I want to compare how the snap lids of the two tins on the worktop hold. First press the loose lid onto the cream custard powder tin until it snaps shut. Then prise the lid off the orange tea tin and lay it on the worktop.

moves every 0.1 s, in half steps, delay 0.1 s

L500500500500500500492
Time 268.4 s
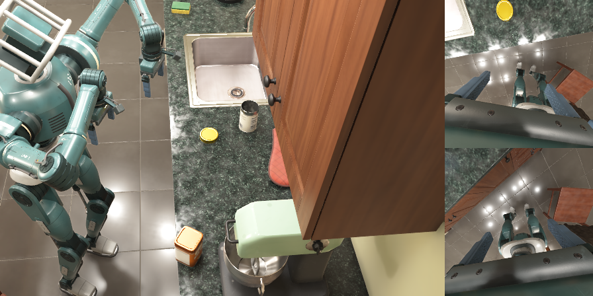C549 R420789518501600500471500404110e407754446 L455791574500600500471500404110e425733643

R505504495500500498500 L501506506500502498500
R513512486499502494500 L503516514499504494500
R528528472495502487500 L507536529497506486500
R544544454493504479500 L512556549493510481500
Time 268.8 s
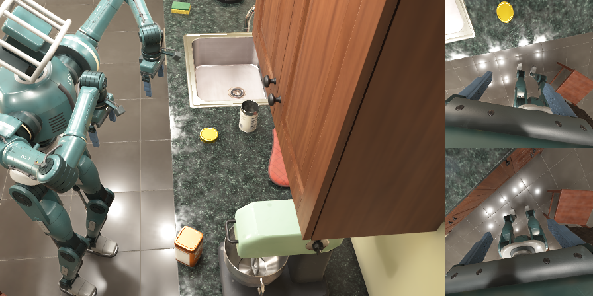C549 R422791516504600499470500405110e406754445 L456793576503600499469500405102e425734645

R557554441492504475500 L515572562492512475500
R564560435491506471495 L519578568489514472500
R567562430488506470500 L523584567489516472500
R566562432488504468500 L525586562489516472500
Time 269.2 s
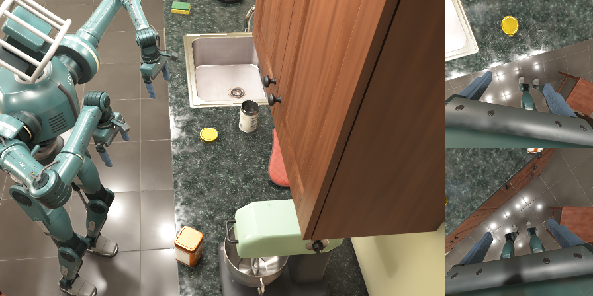C549 R434803503522597492467500406106e402761437 L459808589521597490460499408102e419750661

R567562430488504468500e469536464 L534590553487516472500
R567562430488506470500e469536466 L542590543487516472500
R567562430488506470500e470538468 L553592532488512476500
R567560430488506468500 L563590524492508483500
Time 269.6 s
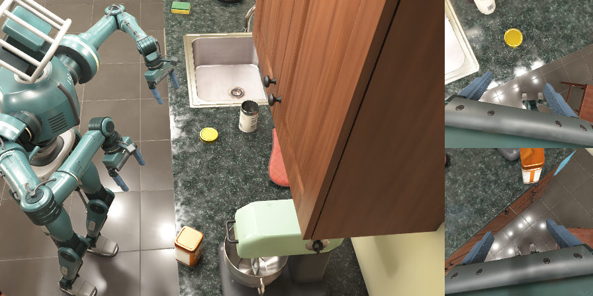C549 R449816488542589483463500407105e396769429 L467827599538590477449499414102e408788673

R557550439489506474500 L558574510498504490500
R541538457493504481500 L548552501
R530526470494502485500 L540534496
R526524471495502487500 L537528499e558352484
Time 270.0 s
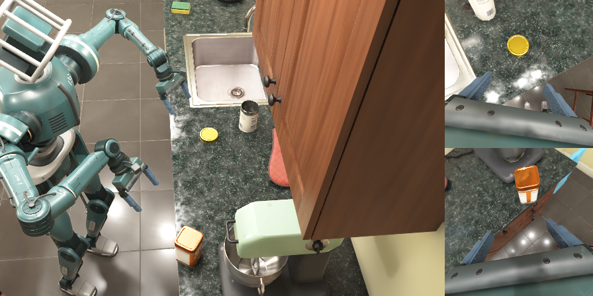C549 R459826477556579476460500408105e391777425 L478841600542587473447500415102e407793673

R528524471495502487500 L537526499e562368466
R536534462494504483500 L548534486e582388441
R549544449490504478500 L566540474500500498500e601406416
R557550441488504476500 L575544461e601442409
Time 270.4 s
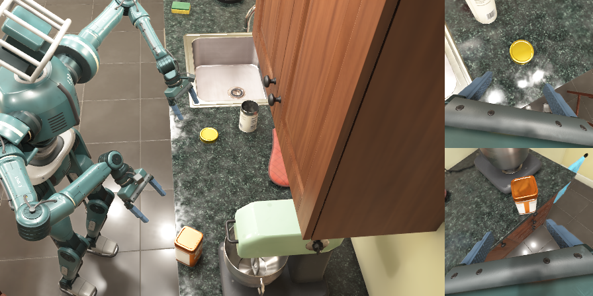C549 R466832469564571471458500409105e390781424 L487848598542587474447500415102e421766666

R557550441488504476500 L577540454e592482414
R550544453491504480500 L566532459
R536532469494502485500 L549522472
R521516485496502493500 L529510485
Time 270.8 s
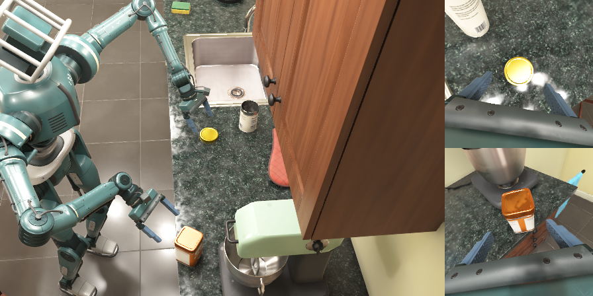C549 R478842458573558463455500411105e389788424 L501856589542587473447500415102e440759648

R509504494 L513502495
R502500500500500498500
hold
L500498500
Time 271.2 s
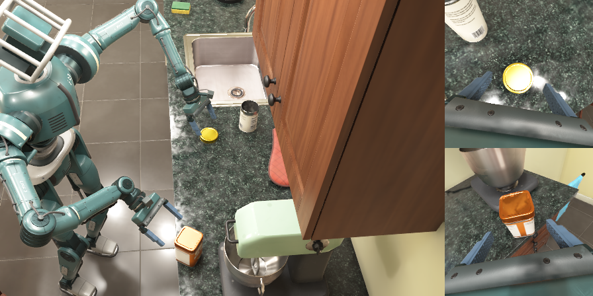C549 R479843456574556462455500411105e390790424 L504857588542587473447500415102e443760644

L502500500
L504506499499494496500
L505516497496488493500
L509524496495480487500e505542511
L513528495494476483500e515530492
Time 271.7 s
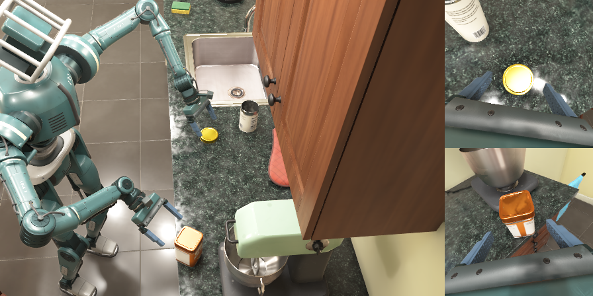C549 R479843456574556462455500411105e390790424 L505859587546585474451500413102e444762646

L511534495492480485500e526506465
L509534494493486489460e532484445
L505526497497494495460e528482446
L501516498500498498460e518488463
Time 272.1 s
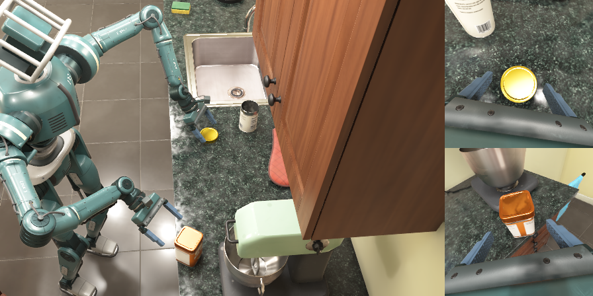C549 R479843456574556462455500411105e390790424 L507866586557579478464500407097e448765639

L500508500500500500460e508496484
L499504502500500500460e502496493
L499504502500500500490
L500504502500500502490
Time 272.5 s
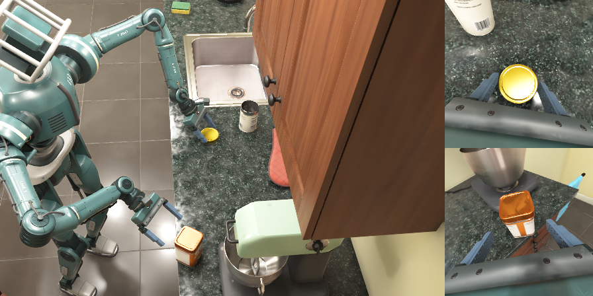C549 R479843456574555462455500411105e390790424 L507867586558578478464500407079e451763634

L500504500500500502490
hold
hold
L500492502500498500500
L500474502500496502500
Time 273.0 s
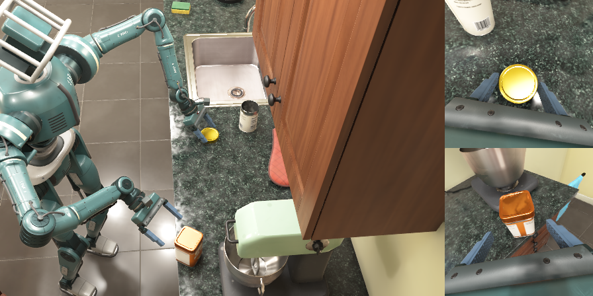C549 R479843456574556462455500411105e390790424 L507867586558579478464500407079e451763634

L503448503500492502500
L505428503500490502500e480436493
L507412504500488502500e472432495
L514404507500486502500e466428494
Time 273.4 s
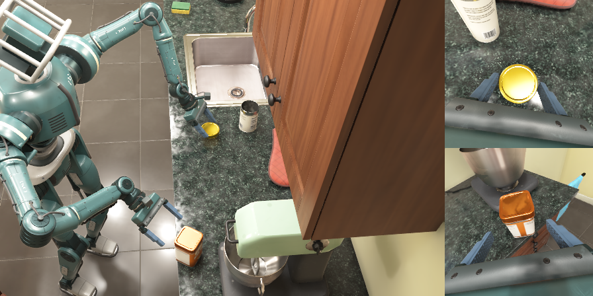C549 R479843456574556462455500411105e390790424 L507858587558579481469500405079e448754633

L521404509500486502500e466430486
L532406513501486504500e469438481
L550418519501484504500e478458485
L565434523501484504500e493494504
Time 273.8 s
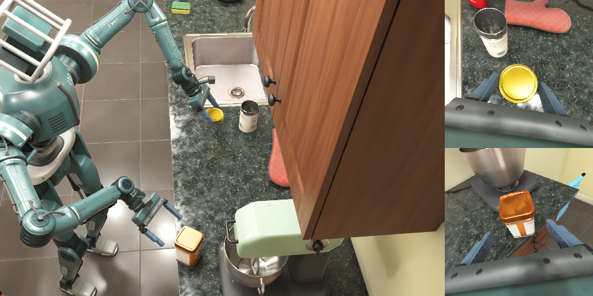C549 R479843456574556462455500411105e390790424 L512838589558580487478500402079e441739631

L579460530501486504500e513536526
L587486536499488504500e527568535
L590502540499488506500e537576518
L590508540502490508500
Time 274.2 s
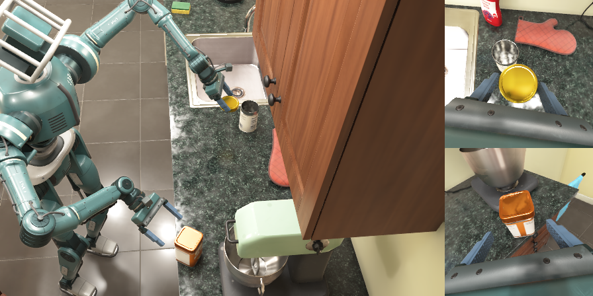C549 R479843456574556462455500411105e390790424 L528828594557582493488500401079e443745634

L584510533502498510500
L572512526502504508500
L552512518501504506500e530538464
L533508510500504502500e520512462
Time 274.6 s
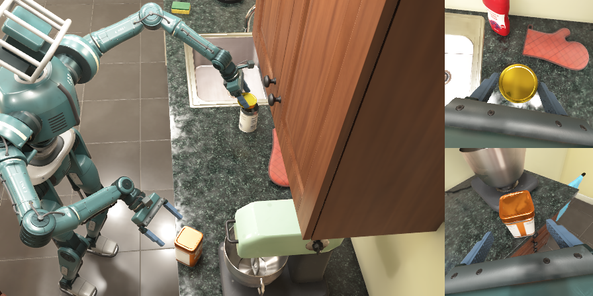C549 R479843456574556462455500411105e390790424 L546830601551586495491500400079e451759630

L517500502
R500500500
hold
hold
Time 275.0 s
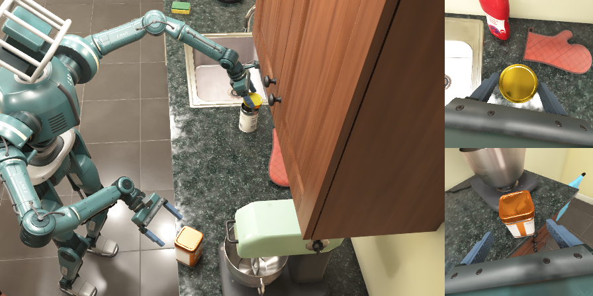C549 R479843456574556462455500411105e390790424 L550831603550586495490500401079e454760625

L500514498e502498491
L497526497502500500500e506496482
L495528497
L492520500
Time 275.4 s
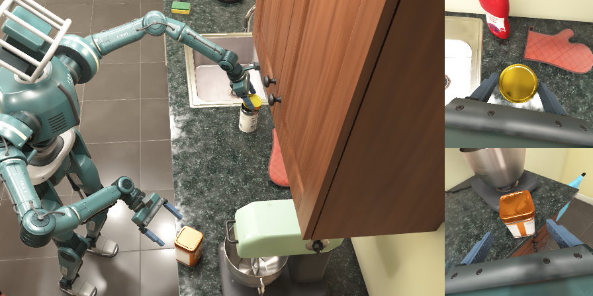C549 R479843456574556462455500411105e390790424 L550834602550586495490501401079e454760624

L490512502
L490504502
L492502500
L494502499501500496500
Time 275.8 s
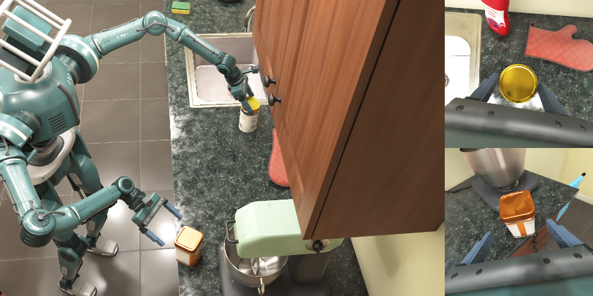C549 R479843457574556462455500411105e390790424 L548837602550586495490501401079e454759624

L496502501500498490500
L496502501498500484500
L496506501498500484500e493486506
L496508499499500486500
